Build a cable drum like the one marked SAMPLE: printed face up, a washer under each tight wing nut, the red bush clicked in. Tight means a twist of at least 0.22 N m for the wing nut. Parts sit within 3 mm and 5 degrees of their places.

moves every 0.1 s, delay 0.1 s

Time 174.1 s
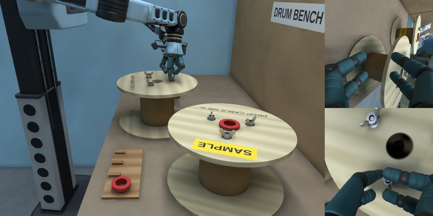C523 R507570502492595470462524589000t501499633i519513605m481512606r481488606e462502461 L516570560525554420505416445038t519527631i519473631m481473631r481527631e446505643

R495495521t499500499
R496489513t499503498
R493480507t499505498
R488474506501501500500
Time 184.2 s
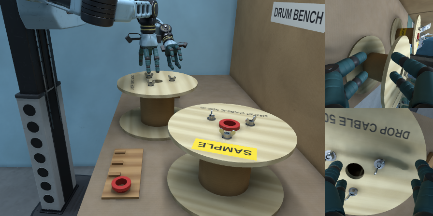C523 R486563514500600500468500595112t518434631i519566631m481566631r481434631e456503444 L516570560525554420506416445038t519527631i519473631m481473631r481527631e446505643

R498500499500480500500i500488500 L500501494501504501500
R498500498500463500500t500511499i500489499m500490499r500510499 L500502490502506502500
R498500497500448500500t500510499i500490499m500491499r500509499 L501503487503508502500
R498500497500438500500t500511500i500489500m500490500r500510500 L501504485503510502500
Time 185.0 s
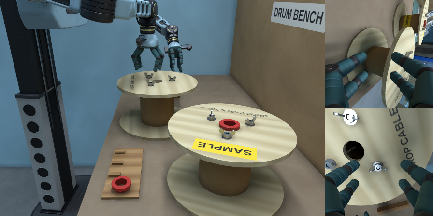C523 R485563513500600500401500513057t519465631i519539631m481539631r481460631e456500443 L517573553507559419499419441038t519527631i519473631m481473631r481527631e455506635

R497501497500430500500t500512500i500488500m500488500r500511500 L501505484502511503500
R497501497500430500500t500512500i500488500m500488500r500512500 L501505484501511502500
R497500497500430500500t500512500i500488500m500488500r500512500 L501504483501510502500
R497500497500430500500t500505500i500487500m500487500r500513500 L498504481501509502500
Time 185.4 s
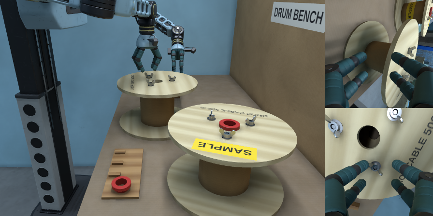C523 R485564513500600500421500439028t519480631i519525631m481526632r481473632e456498442 L518575548495560420494420440038t519527631i519473631m481473631r481527631e460508627

R497500497500429500500t500504500i500494500m500492500r500512500 L496503479501508502500
R497500497500429500500t500502500i500494500m500494500r500506500 L492502478
R497500497500429500500i500496499m500496499r500503499 L489501478500503501500
R497500498501430500500t500508497i500487495m500488495r500511495 L488500478
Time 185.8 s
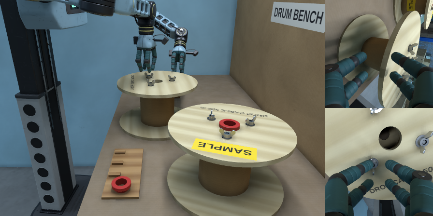C523 R484564512500600500489499401016t519484631i519516631m481517631r481483631e456496442 L516576541489560421491420440038t519527631i519473631m481473631r481527631e463510622

R497500498501430500500t500501500i500499500m500498500r500502500 L487500479
R497500498500433500500 L488499481
R498500497500439500500e501492500 L489499483
R498500498500452500500 L492499487
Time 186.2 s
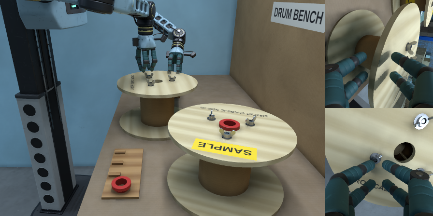C523 R484564511500600500560500420012t519486631i519514631m481514631r481486631e456495441 L512576535488560421492420441038t519527631i519473631m481473631r481527631e463510620

R498500498500466500500t500499500r500499500 L494499491
R498500499500481500500
R499500499500491500500
R499499500
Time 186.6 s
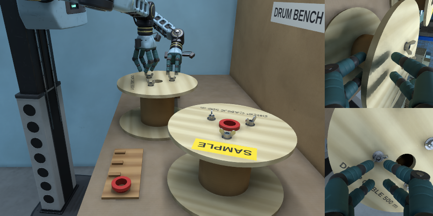C523 R483564511500600500581500442014t519485631i519515631m481515631r481485631e456493441 L511576533488560421491420441038t519527631i519473631m481473631r481527631e464510620

hold
hold
hold
R502501504t500505500i500495500m500495500r500505500 Lt500489500i500512500m500512500r500489500
R504503507
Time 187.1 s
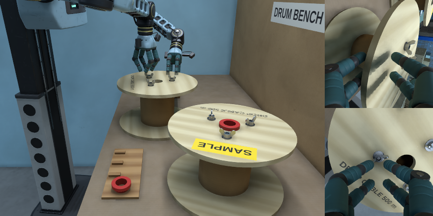C523 R484564511500600500582500442012t519486631i519514631m481514631r481486631e457493441 L511576533488560421491420441033t519524631i519475631m481476631r481525631e464510620

R506508510t500505500i500495500m500494500r500505500 Lt500488500i500512500m500512500r500488500
R506513510t500505500i500495500m500494500r500505500 Lt500500499i500501499m500503498r500499499
R504514507t500505500i500495500m500494500r500505500 L499499499t500496497i500508495m500512494r500492496
R501512503500501499500t500505500i500495500r500505500 Lt500489494i500519490m500522489r500482491
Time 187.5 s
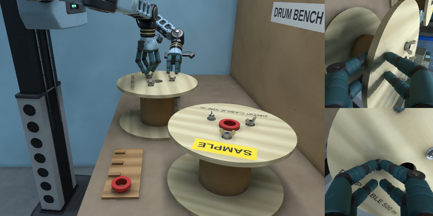C523 R486568514500600500582500442000t519493631i519508631m481507631r481492631e458495445 L511576533488560421491420441017t519517630i519484630m481482631r481516630e464510620

R499508500500506499500t500503499i500495498m500495498r500505498 Lt500486493i500523488m500526487r500477488
R498504500500514500500t500509496i500485493m500485493r500515493 Lt500488495i500521490m500523489
R498501500500531500500t500504498i500493497m500493497r500507497 Lr500479490
R498500500501548500500r500506498
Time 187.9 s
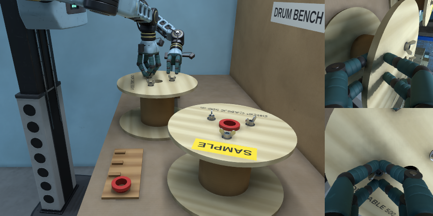C523 R486570515500600500573500431000t519494631i519506631m481505631r481494631e458497446 L511576532488559420492419442012t519514628i519486629m481485629r481514629e463511620

R499499499500560499500r500505498 Lr500480491
R499499499500566499500t500503499i500495498
R499499500500568500500m500494498
R498500500500568500500
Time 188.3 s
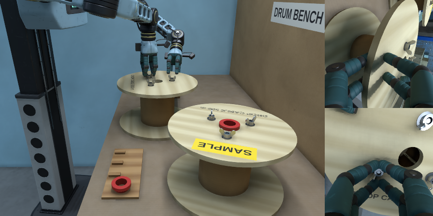C523 R486570515500600500511500401000t519494631i519506631m481506632r481494631e458499445 L511576532488558420492419442012t519514628i519486629m481485629r481514629e463511620

R498500500500568500500m500495497
R498500499500568499500t500503498r500504498
R498499499500568500500i500496498
R498499499500568500500
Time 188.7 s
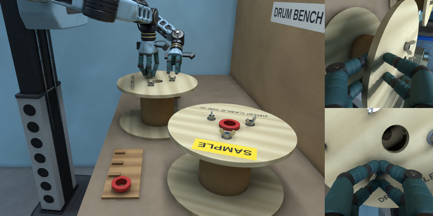C523 R486570515500600500440500420000t519493631i519506631m481506631r481494631e457501445 L511576532488558420492419442012t519514628i519486629m481485629r481514629e463511620

R498500500500562500500t500503499r500503498
R498499500500554500500
R498499500500541500500t500502499i500497498m500495498e500502501
R498499500500529500500
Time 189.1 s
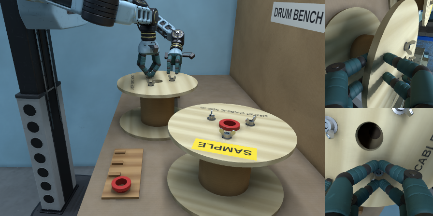C523 R486570515500600500404500471000t519493631i519505631m481506631r481494630e456503445 L511576532488558420492419442012t519514628i519486629m481485629r481514629e463511620

R498499500500522500500
R498499500500493500500i500498499 L498499500500500500500
Rm500496498r500502499
hold
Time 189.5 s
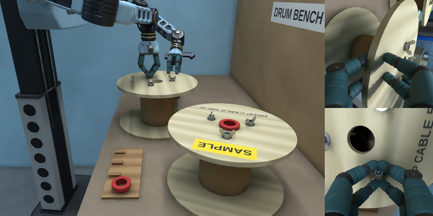C523 R486570515500600500403500475000t519493631i519506631m481506631r481493631e456503445 L511577532488557419492418443011t519514628i519486629m481486629r481514629e463512620

hold
Rr500503498
R498497499500496500500t500501499i500499498m500498498r500502498
R498491499500490500500t500496500i500504500m500504500r500496500
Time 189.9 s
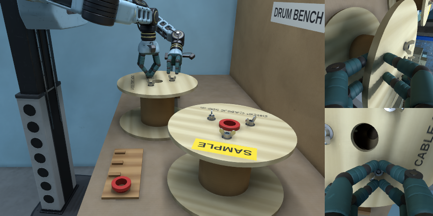C523 R486570515500600500404500471000t519493631i519506631m481506631r481493630e456503445 L511577532488557419492418444011t519514628i519486629m481486629r481514629e463512620

R501486497500478500500t500491500i500509500m500510500r500491500
R506482495500463499500t500490501i500510501m500511501r500490501
R512484491500451499500t500494501
R518489487500442500500t500498500i500503500m500503500r500497500 Li500520490m500520491r500480490
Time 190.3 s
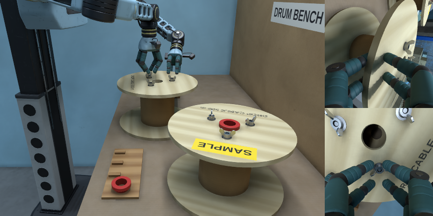C523 R488565513500600500420500440016t519483631i519516631m481516631r481484631e457500444 L511577532488557419492418443011t519514628i519486629m481486629r481514629e463512620

R522495484500438500500
R525498483500437500500t500501500r500501500
R526499483500436499500
R526499482500436499500m500499500
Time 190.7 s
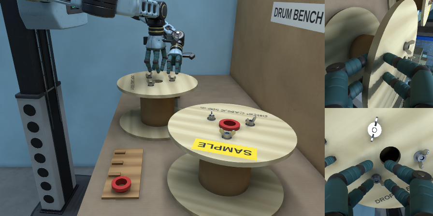C523 R496564508499600500477500403016t519484631i519516631m481517631r481484631e457497443 L511577532488557419492418443011t519514628i519486629m481486629r481514629e463512620

R524499483500438499500i500499500
R522499484500443500500
R518499487500453500500t500501500m500499500r500501500
R513499490500465499500
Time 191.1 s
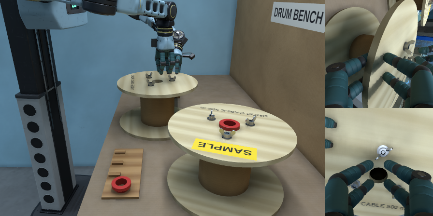C523 R504564503499600500541500409015t519484631i519515631m481516631r481484631e457496444 L511577532488557419492418443011t519514628i519486629m481486629r481514629e463512620

R508499493500477499500
hold
hold
hold
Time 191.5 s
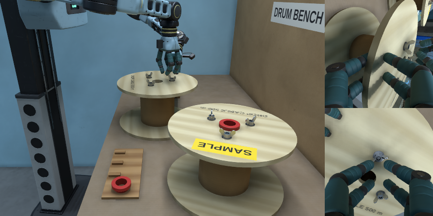C523 R507564502500600500558500419014t519485631i519515631m481515631r481485631e457496444 L511577532488557419492418443011t519514628i519486629m481486629r481514629e463512620

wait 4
R497499500
hold
hold
hold
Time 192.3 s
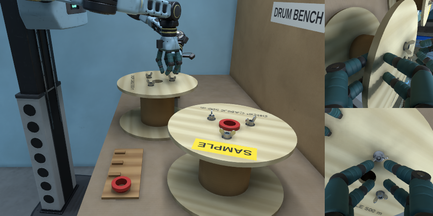C523 R506564502500600500558500419014t519485631i519515631m481515631r481485631e457496444 L511577532488557419492418443011t519514628i519486629m481486629r481514629e463512620

R502500502t500505500i500496500m500496500r500504500
R506502505
R508508507t500506500i500496500m500496500r500504500
R509513507t500506499i500496500m500496500r500504500
R505514505t500506499i500496500m500496500r500504500
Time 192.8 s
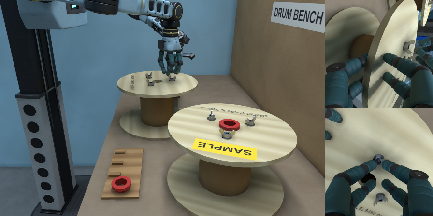C523 R509565504500600500558500419004t519491631i519511631m481511631r481489631e459497447 L511577532488557419492418443011t519514628i519486629m481486629r481514629e463512620

R502512502500501500500t500504500i500496500m500496500r500504500
R499508500500506499500i500496500m500495500r500504500
R499504499500514499500i500495500r500504500
R498501499500531499500t500503498i500495498m500496498r500504498
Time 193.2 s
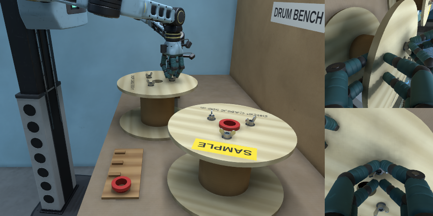C523 R510569505500600500555500417000t519495631i519509631m481507631r481493631e459499449 L511577532488557419492418443011t519514628i519486629m481486629r481514629e463512620

R498499499500548500500t500505498i500494498m500495498r500505498
R498499499500560500500i500494497r500505498
R498499500500566500500m500495498
R498499499500567499500
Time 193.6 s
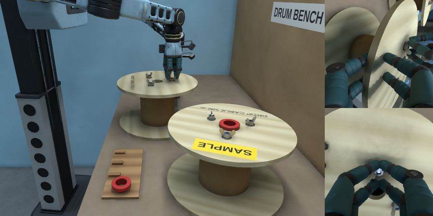C523 R510570505499600500507500400000t519495631i519507631m481506631r481494631e459500449 L511577532488557419492418443011t519514628i519486629m481486629r481514629e463512620

R498499499500568499500
R498499499500568499500t500503498i500495498
R497499499500569500500i500496498
R497499499500569500500
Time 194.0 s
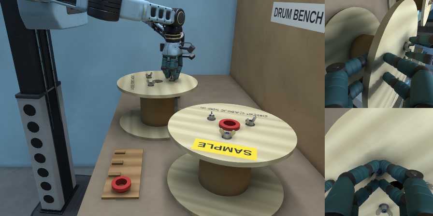C523 R510570505500600500436500423000t519495631i519507631m481506631r481494631e459501448 L511577532488557419492418443011t519514628i519486629m481486629r481514629e463512620

R497499499500567500500m500496498r500504498
R498499500500562500500i500497498
R498499500500555500500t500503499
R498499500500551500500
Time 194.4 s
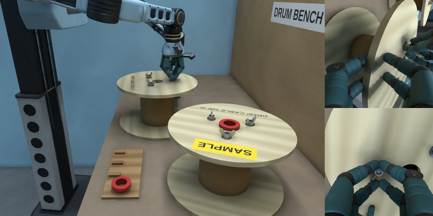C523 R510570504500600500401500485000t519494631i519507631m481507631r481494631e458502448 L511577532488557419492418443011t519514628i519486629m481486629r481514629e463512620

R497499500500547500500
R498499500500494500500i500498499 L498499500500500500500
Rr500503499
Rt500503499m500496498
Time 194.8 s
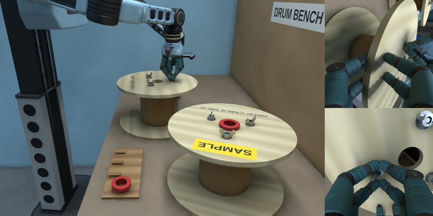C523 R510570504500600500401500513000t519494631i519507631m481507631r481494631e458503449 L511577532488556418492417444011t519514628i519486629m481486629r481514629e463512620

hold
Ri500497498r500503498
R498498499500498500500t500502498
R498493499500493500500t500498499i500500499m500500499r500500499
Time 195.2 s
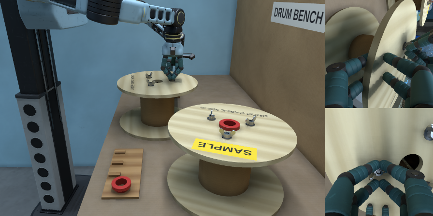C523 R510570505500600500400500501000t519495631i519508631m481506631r481493631e458503449 L511577532488556418492417445011t519514628i519487629m481486629r481514628e463512620

R497487498500484500500t500492500i500505500m500506500r500495500
R494483495500469499500t500488501i500509501m500509501r500491501
R489483491500454499500t500491501m500508501
R482487487500443500500 Lt500490496i500521489
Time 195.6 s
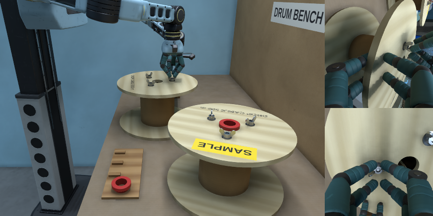C523 R509566504500600500402500479012t519486631i519514631m481512631r481488631e458500446 L511577532488556418492417445011t519514628i519487629m481486629r481514628e463512620

R477493483500437500500t500499500i500501500
R474497480500434501500
R473499479500433500500t500501500
R473500479500433501500
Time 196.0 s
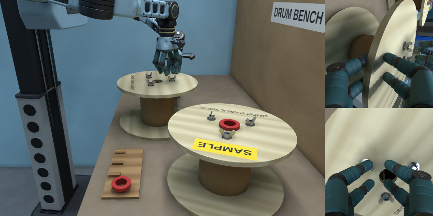C523 R503564498500600500439500421017t519483631i519516631m481516631r481484631e454498438 L511577532488556418492417445011t519514628i519487629m481486629r481514628e463512620

R473500479500433500500i500499500
R472500479499433501500t500501500m500499500r500501500
R472500480499434500500i500499500
R474499481500437501500
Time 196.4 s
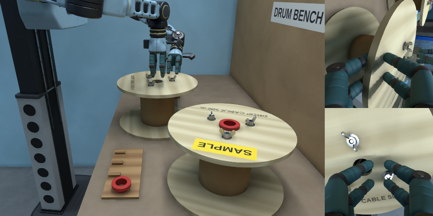C523 R494564492501600500510500401015t519485631i519516631m481516631r481484631e448497429 L511577532488556418492417445011t519514628i519487629m481486629r481514628e463512620

R477499483500443501500
R482500486500456501500
R487500490500469500500e492495491
R492500495500483500500
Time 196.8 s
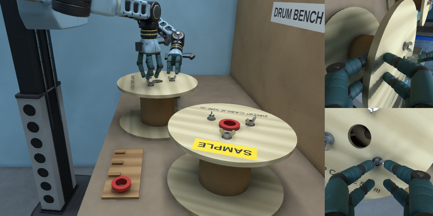C523 R487564486500600500565500424014t519485631i519515631m481515631r481485631e443496424 L511577532488556418492417445011t519514628i519487629m481486629r481514628e463512620

hold
hold
hold
hold
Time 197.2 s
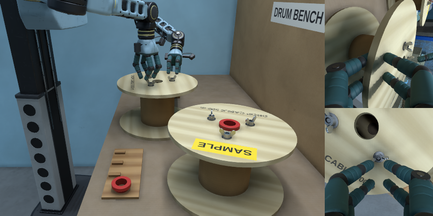C523 R486564485500600500573500431014t519485631i519515631m481515631r481485631e443495423 L511577532488556418492417445011t519514628i519487629m481486629r481514628e463512620

R502500503t500505500i500495500m500494500r500506500
R505502506
R507507509t500505500i500495500m500494500r500506500
R507512509t500505500i500495500m500494500r500506500
R504514506t500505500i500495500m500494500r500506500
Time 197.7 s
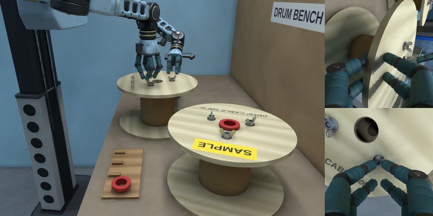C523 R488565487500600500573500431004t519490631i519510631m481509631r481491631e445496426 L511577532488556418492417444011t519514628i519487629m481486629r481514628e463512620

R501513503t500505500i500495500
R499508501500505500500t500503499i500496499m500495498r500505498
R498504500500514500500t500509496i500487494m500485493r500515493
R499501500500531500500t500504498i500494497m500493497r500507497
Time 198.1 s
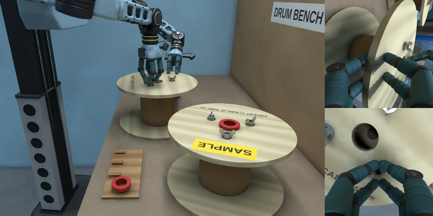C523 R489569489500600500571500429000t519494631i519507632m481506632r481494632e446497427 L511577532488556418492417444011t519514628i519487629m481486629r481514628e463512620

R498500500500548500500m500493497r500507497
R498499500500560499500
R498499500500566499500 Lm500519492
R498499500500568500500m500494497r500506497
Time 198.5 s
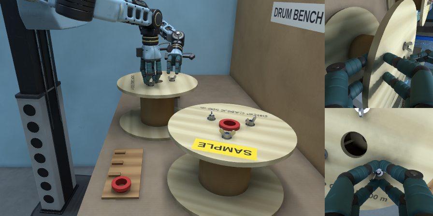C523 R489569489500600500526500403000t519495631i519507631m481506632r481494632e446499427 L511577532488556418492417445011t519514628i519487629m481486629r481514628e463512620

R498499500500568500500i500495498e500503501
R498499499500568500500t500503499
R498499500500568500500m500494497
R498499500500568500500r500505497
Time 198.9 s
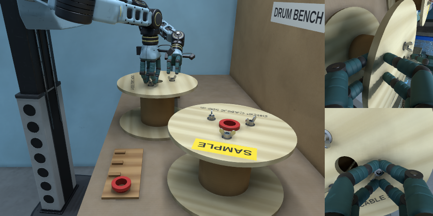C523 R489569489500600500452500412000t519494631i519507631m481506632r481494632e445500427 L511577532488556418492417445011t519514628i519487629m481486629r481514628e463512620

R498499500500567500500t500503498i500496498
R498499500500562500500m500494497
R499499500500555500500t500502498m500495497
R499499500500550500500i500497498r500504498
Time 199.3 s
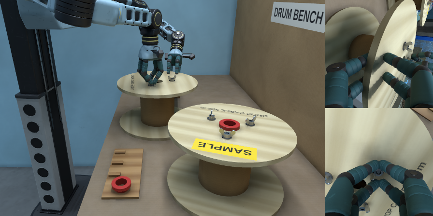C523 R489569489500600500406500467000t519494631i519506631m481507631r481494631e444503427 L511577532488556418492417444011t519514628i519487629m481486629r481514628e463512620

R499499500500546500500
R499499500500538500500
R498499500500496500500m500494498 L498499500500500500500
Rm500494498r500502499
